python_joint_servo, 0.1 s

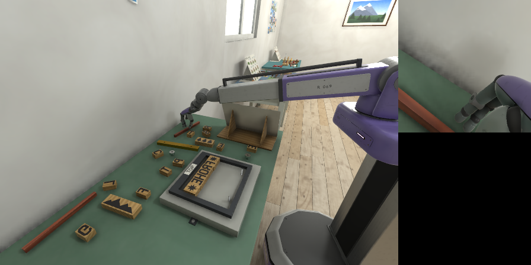R joints 18 77 252 -10 -41 17, 836 -257 29, 0 0 -100, 88 -48 0, 22, tips 15 28 122, 23 67 123, 7 63 123, -9 31 78, -18 32 70. Torso joints 714. Base. Camera 609 737 536, 13 -87 -48, -99 -15 -1
arm.servo_j([0.308, 1.347, 0.252, -0.177, -0.720, 0.288])
arm.gripper.move(0.022)
arm.move_thumb(0.015, 0.028, 0.122)
arm.move_index(0.023, 0.067, 0.123)
arm.move_middle(0.007, 0.063, 0.123)
arm.move_ring(-0.009, 0.031, 0.078)
arm.move_little(-0.018, 0.032, 0.070)
torso.move(0.714)
base.move(0.000, 0.000, 0.000)

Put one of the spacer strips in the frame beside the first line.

arm.servo_j([0.307, 1.335, 0.255, -0.197, -0.712, 0.317])
arm.gripper.move(0.014)
arm.move_thumb(0.015, 0.031, 0.122)
arm.move_index(0.023, 0.061, 0.123)
arm.move_middle(0.007, 0.058, 0.123)
arm.move_ring(-0.009, 0.031, 0.077)
arm.move_little(-0.017, 0.032, 0.071)
